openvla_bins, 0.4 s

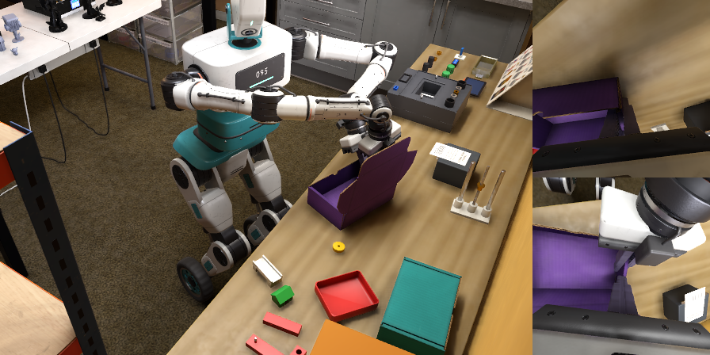R 349 -18 1556, 18 64 75, 77 -56 30, 0. L 341 11 1612, 33 92 20, 78 -39 48, 9. Base. Camera 1064, 2 -76 -65

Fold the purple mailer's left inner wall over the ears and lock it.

128 129 129 129 128 128 0 128 128 128 128 128 128 48 128 128 128
